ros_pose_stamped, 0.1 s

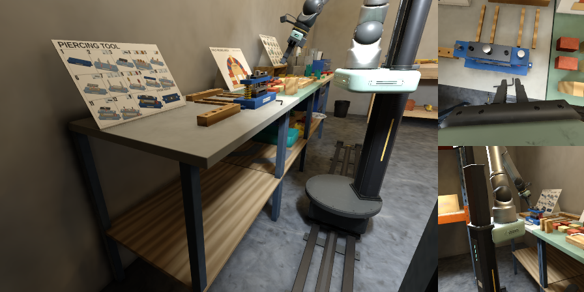R 428 171 1002, 44 -6 -90, -16 -99 -1, 17. Base. Camera 523 1250 1020, 18 -91 -38, -98 -18 -3
pose: {position: {x: 0.4284, y: 0.1708, z: 1.0020}, orientation: {x: 0.971, y: -0.077, z: 0.226, w: 0.013}}
gripper: {position: 0.0168}
base: {forward: 0.0000, left: 0.0000, turn_left: 0.000}

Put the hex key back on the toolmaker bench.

pose: {position: {x: 0.4290, y: 0.1717, z: 1.0464}, orientation: {x: 0.979, y: -0.082, z: 0.188, w: 0.012}}
base: {forward: 0.0000, left: 0.0001, turn_left: 0.000}
